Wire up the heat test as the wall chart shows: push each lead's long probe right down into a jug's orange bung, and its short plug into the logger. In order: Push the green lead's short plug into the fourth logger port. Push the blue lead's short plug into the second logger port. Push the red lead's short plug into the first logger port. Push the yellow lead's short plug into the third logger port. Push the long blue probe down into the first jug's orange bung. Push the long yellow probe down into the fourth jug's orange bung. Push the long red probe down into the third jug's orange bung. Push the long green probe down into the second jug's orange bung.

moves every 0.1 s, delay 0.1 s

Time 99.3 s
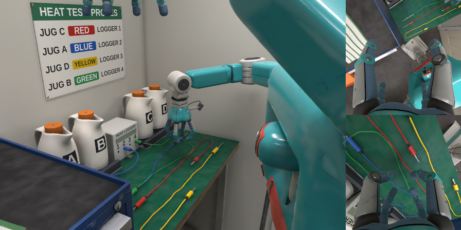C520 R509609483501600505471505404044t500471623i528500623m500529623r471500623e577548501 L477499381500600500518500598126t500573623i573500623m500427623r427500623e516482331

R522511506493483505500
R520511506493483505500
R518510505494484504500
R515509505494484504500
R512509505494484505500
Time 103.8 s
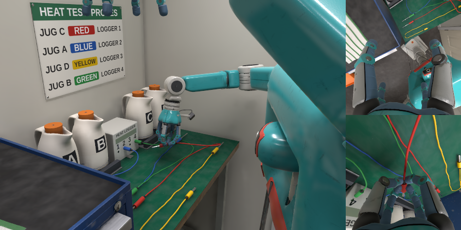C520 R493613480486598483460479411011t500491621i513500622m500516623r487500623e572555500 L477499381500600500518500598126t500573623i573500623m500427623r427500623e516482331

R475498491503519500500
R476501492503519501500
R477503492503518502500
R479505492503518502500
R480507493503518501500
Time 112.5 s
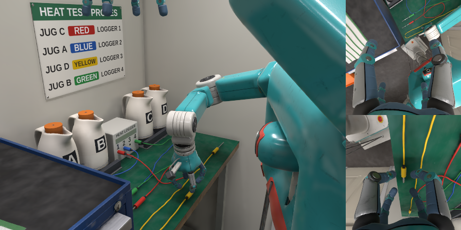C520 R512621427512597519474484595043t500472623i528500623m500529623r472500623e534563482 L477499381500600500518500598126t500573623i573500623m500427623r427500623e516482331

R499519497500501501500t500505500i495500500m500496500r506500500
R500519497t500505500i495500500m500496500r506500500
R500515498t500505500i495500500m500496500r506500500
R500509499t500505500i495500500m500496500r506500500
R500505500500500500500t500505500i495500500m500496500r506500500
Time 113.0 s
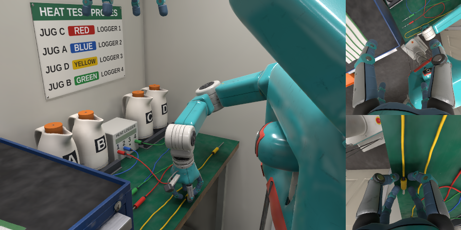C520 R511631425512597519475484596030t500480623i521500623m500523623r481500624e535568480 L477499381500600500518500598126t500573623i573500623m500427623r427500623e516482331

R501503500t500504500i495500500m500496500r506500499
Rt500504500i496500500m500496500r506500499
Rt500503501i496500501m500495501r506500500
Rt500503501i501500501m500501500r501500500
Rt500503501
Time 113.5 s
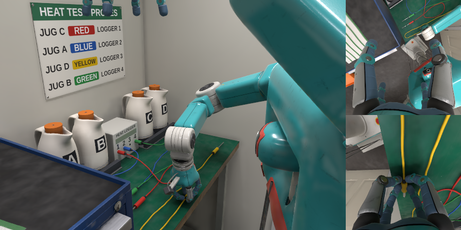C520 R511632425511598519475484596018t500488622i514500623m500519624r486500624e535569479 L477499381500600500518500598126t500573623i573500623m500427623r427500623e516482331

Rt500504500m500501499
Rt500500499i499500500m500497499r504500498
Rt500504497i492500496m500489496r511500495
Rt500509495i485500493m500483493r518500491
Rt500511493i482500490m500480490r521500488
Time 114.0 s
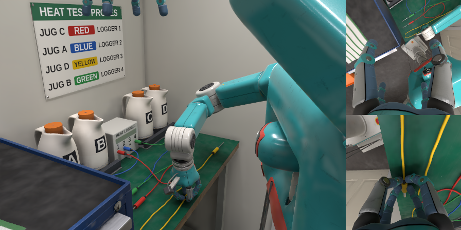C520 R511632425511598519475484596015t500490622i513500622m500518623r487500623e535569479 L477499381500600500518500598126t500573623i573500623m500427623r427500623e516482331

Rt500510494i483500491r520500489
R501499501
R500491504
R498481508500497500500
R493478513500491500500t500506497i489500494m500487494r514500492
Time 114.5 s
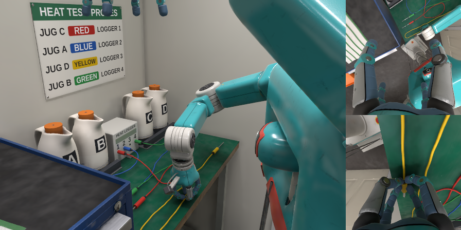C520 R511631426512597519475484596012t500492621i512500622m500517623r488500623e535568480 L477499381500600500518500598126t500573623i573500623m500427623r427500623e516482331

R491480519500485499500
R489484523500483500500
R488487524500482500500
R487488525500482500500
R486488527501482500500
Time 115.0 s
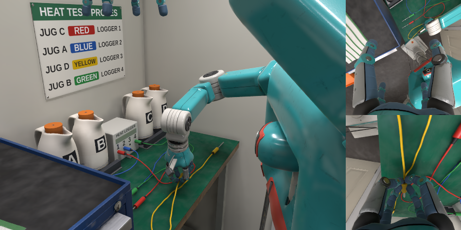C520 R506622436507597522451484586012t500492622i512500622m500517623r488500623e538558486 L477499381500600500518500598126t500573623i573500623m500427623r427500623e516482331

R485489529501482501500
R484490531501482501500e513481511
R484491532500482500500e514480511
R483492533500482500500
R483494534501482500500
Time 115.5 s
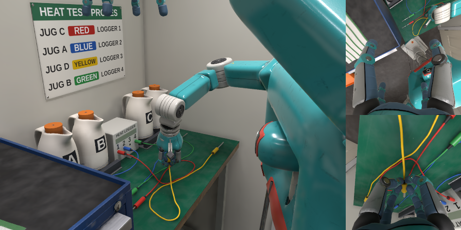C520 R497616453498597523425483564012t500492622i512500622m500517623r488500623e545548492 L477499381500600500518500598126t500573623i573500623m500427623r427500623e516482331

R483495533501482500500
R483496532500482500500
R483498531500482500500
R484500530500482500500
R485502527500482500500
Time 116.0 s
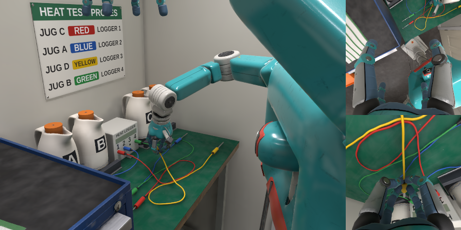C520 R487615471491597522408483536012t500492622i512500622m500517623r488500623e551543496 L477499381500600500518500598126t500573623i573500623m500427623r427500623e516482331

R486503525500481500500
R487505522499481500500
R489507519499482500500
R490508516499482500500
R491507513500482500500
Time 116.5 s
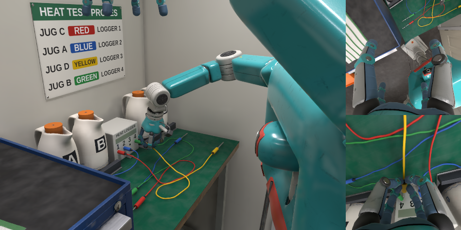C520 R479618485484597517401484502012t500492622i512500622m500517623r488500623e553544496 L477499381500600500518500598126t500573623i573500623m500427623r427500623e516482331

R492507510500483500500
R494506507500486500500
R496504504500491500500
R498501502500495500500
hold
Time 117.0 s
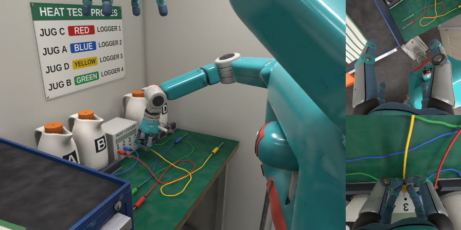C520 R475622490481597512404484476012t500492622i512500622m500517623r488500623e552546496 L477499381500600500518500598126t500573623i573500623m500427623r427500623e516482331

hold
hold
R497498500500499500500
R494497502500498500500
R494497502
R495499502500499500500
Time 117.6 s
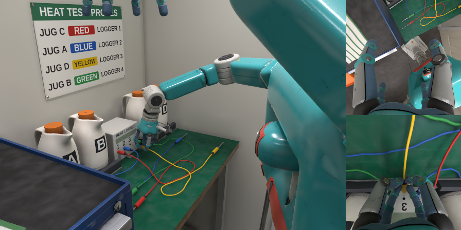C520 R473622490481598511405485472012t500492622i512500622m500517623r488500623e551546495 L477499381500600500518500598126t500573623i573500623m500427623r427500623e516482331

R495500502
R495501502
R494500503
R494499504
R495498503t500507496i486500493m500485493r516500491
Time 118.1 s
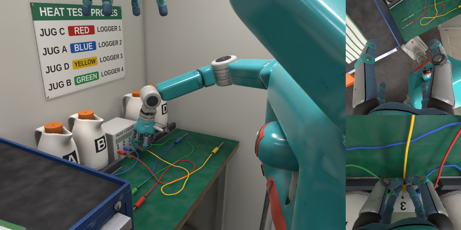C520 R470623492481598511405485472011t500492622i513500622m500517623r488500623e548548494 L477499381500600500518500598126t500573623i573500623m500427623r427500623e516482331

R498499500t500508495i485500492m500483492r518500490
Rt500509495i483500491m500482491r519500489
hold
hold
R496498501i483500490m500482490e496498498
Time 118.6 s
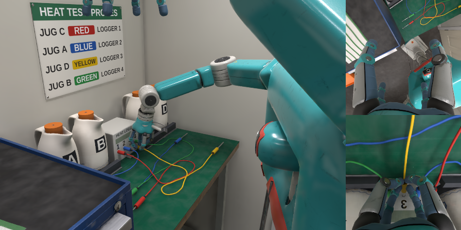C520 R469622493481598511405485472010t500493621i512500622m500517623r488500623e547548494 L477499381500600500518500598126t500573623i573500623m500427623r427500623e516482331

R492497503e491498496
R489497505
R487497506
R487498506
R484497507
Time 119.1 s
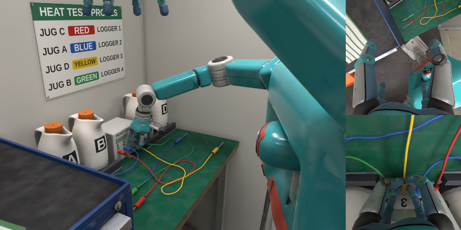C520 R467622494482598511405486472011t500492622i512500622m500516623r488500623e544548492 L478498381500600500518500598126t500573623i573500623m500427623r427500623e516481331

R483497507501500503500
R487499505
R489498504500500503500
hold
hold
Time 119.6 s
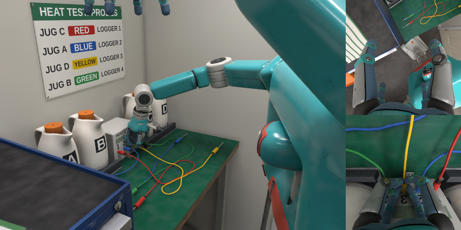C520 R464622496481598511405485471011t500492622i512500622m500516623r488500623e542549491 L478498380500600500518500598126t500573623i573500623m500427623r427500623e516481331

R494498501
R498498499499501501500
R500498498
hold
R497498499
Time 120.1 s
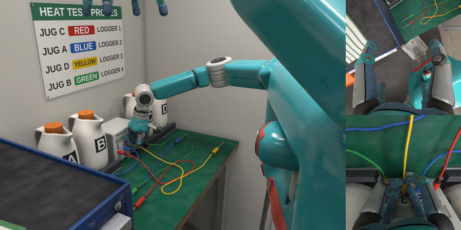C520 R464622496481597511405484472011t500492622i512500622m500516623r488500624e543548492 L477499381500600500518500598126t500573623i573500623m500427623r427500623e515481331

R493497501
R491497503501500502500
R488497504502500504500
hold
R487496505
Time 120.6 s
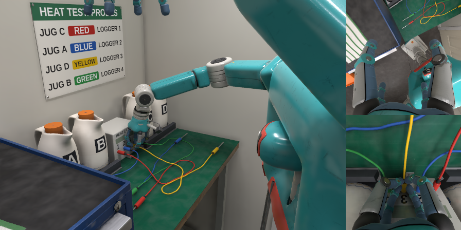C520 R464622496480597512406484471011t500492622i512500622m500516623r488500623e543549491 L478498380500600500518500598126t500573623i573500623m500427623r427500623e516481331

hold
hold
hold
R493497501500501501500
R499498499499501500500
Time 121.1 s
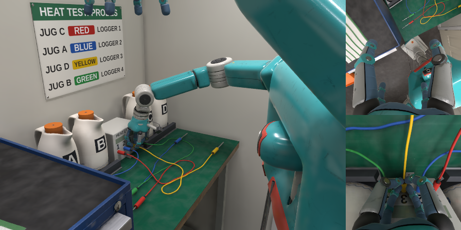C520 R464622496480597512406484471011t500492622i512500622m500516623r488500624e543549491 L478498380500600500518500598126t500573623i573500623m500427623r427500623e516481331

R501498498499500500500
R502498497
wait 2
R501498498i484500491r520500488
R501498499t500502498i492500495m500489494r512500493
R501495499t500489501i506500500m500502498r496500498
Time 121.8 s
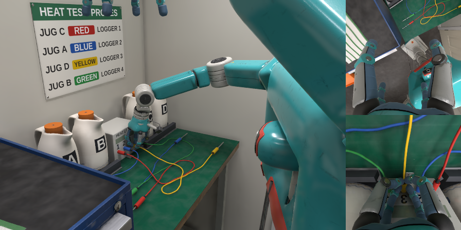C520 R465622495480597511405484472010t500493621i511500622m500516623r488500624e544548492 L477499381500600500518500598126t500573623i573500623m500427623r427500623e515481331

R503491498t500480502i516500501m500511500r485500499
R508486498500501500500t500479502i518500502m500513501r484500500
R514485499500504499500t500487501i514500502r486500501
R516489502499510499500i507500500r493500500
R517494505499515499500t500499500i502500500m500502500r498500500
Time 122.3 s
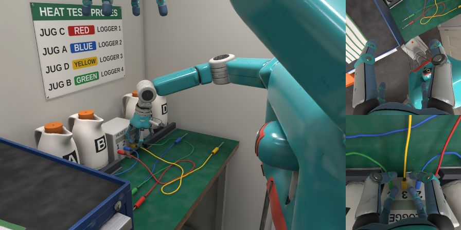C520 R467617495481598511405485474041t500472623i527500623m500527623r473500623e547546494 L477499381500600500518500598126t500573623i573500623m500427623r427500623e516481331

R517499507498518498500
R515501509498519498500
R516501511499519498500
R517502512499519499500
R519502513499519499500e509495504
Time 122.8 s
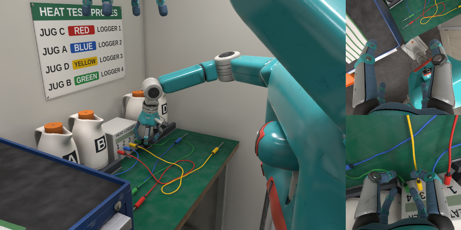C520 R476617499488598514401487507044t500471623i529500623m500529623r471500623e551544496 L477499381500600500518500598126t500573623i573500623m500427623r427500623e516481331

R520502515499519499500
R520501517499519499500
R521502518500519499500
R521501518500519499500
R521500518500519499500
